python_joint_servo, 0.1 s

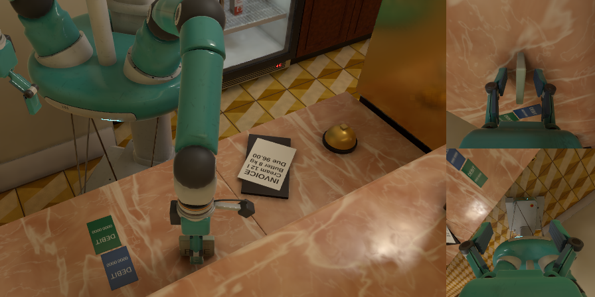R joints -35 45 62 -16 85 39, 504 44 258, 0 0 -100, 0 -100 0, 96. L joints 22 47 68 -22 59 93, 566 425 32, 0 0 -100, 97 25 0, 48. Torso joints 493. Camera 1018 578 785, -69 -16 -71, -25 97 2
right.servo_j([-0.618, 0.784, 1.089, -0.284, 1.481, 0.673])
right.gripper.move(0.096)
left.servo_j([0.382, 0.828, 1.185, -0.377, 1.023, 1.626])
left.gripper.move(0.048)
torso.move(0.493)

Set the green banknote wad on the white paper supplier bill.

left.gripper.move(0.008)
